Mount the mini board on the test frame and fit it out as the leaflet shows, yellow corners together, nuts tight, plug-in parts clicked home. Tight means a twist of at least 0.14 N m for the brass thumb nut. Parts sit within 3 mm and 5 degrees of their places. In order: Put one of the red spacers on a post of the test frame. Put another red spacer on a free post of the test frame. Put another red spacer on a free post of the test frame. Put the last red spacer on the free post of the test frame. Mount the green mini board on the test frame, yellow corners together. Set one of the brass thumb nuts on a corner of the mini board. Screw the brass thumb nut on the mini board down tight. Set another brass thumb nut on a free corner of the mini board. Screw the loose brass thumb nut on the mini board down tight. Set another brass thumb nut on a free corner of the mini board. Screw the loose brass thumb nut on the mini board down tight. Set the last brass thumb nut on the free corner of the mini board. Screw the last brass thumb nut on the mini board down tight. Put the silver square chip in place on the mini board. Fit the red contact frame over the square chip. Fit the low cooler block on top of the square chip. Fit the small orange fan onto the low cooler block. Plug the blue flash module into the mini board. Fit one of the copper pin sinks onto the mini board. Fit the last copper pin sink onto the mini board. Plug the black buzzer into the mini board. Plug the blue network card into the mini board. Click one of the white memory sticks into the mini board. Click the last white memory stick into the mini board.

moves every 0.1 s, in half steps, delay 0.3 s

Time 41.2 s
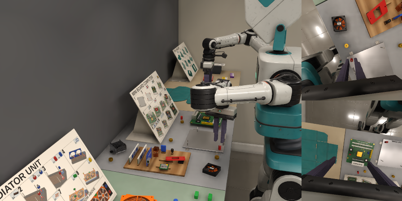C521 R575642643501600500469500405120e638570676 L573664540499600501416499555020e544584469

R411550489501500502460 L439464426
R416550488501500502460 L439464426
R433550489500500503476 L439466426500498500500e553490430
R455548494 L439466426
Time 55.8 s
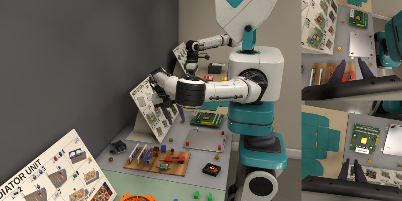C521 R558643653500600500469500405020e625573688 L527642546531590531595472486050e529575454

L424536531521500479500
L418540534524500476500
L417540535526498475500
L424536531523498478500
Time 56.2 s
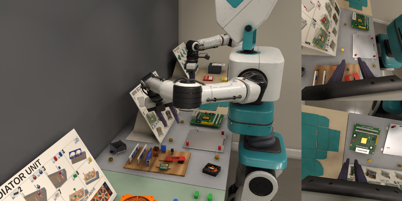C521 R558643653500600500469500405020e624573688 L517647550539583539592465483050e524582459

L434532528520500483500
L450524522514500488500
L465516514508498493500
L481508509
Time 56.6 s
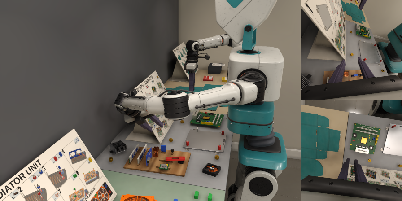C521 R558643653500600500469500405020e624573688 L499655557553567552584452475050e517595474

hold
hold
L499500498500500500500
hold
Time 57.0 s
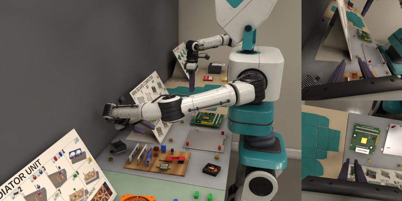C521 R558643653500600500469500405020e624573688 L493659560556561556582450473050e516599481

hold
hold
hold
hold
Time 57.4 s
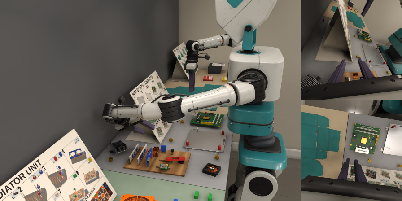C521 R558643653500600500469500405020e624573688 L493659560556561556582450473050e516599481

L504500520
L510502539500500500480
L513502549
L516500549
L514500541
L509500529
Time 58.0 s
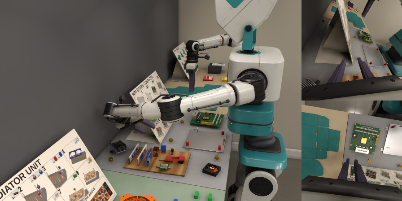C521 R558643653500600500469500405020e624573688 L494659566556561556582450473050e515600485

L504500517
hold
hold
L499498498500500500470
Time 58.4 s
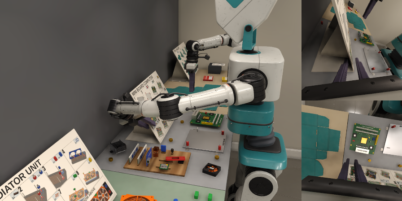C521 R558643653500600500469500405020e624573688 L497659574556561556582450473030e515600488

hold
L500500500
hold
hold
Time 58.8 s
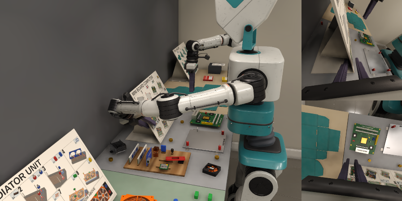C521 R558643653500600500469500405020e624573688 L497659574556561556582450473030e515600488

hold
hold
hold
L504500489
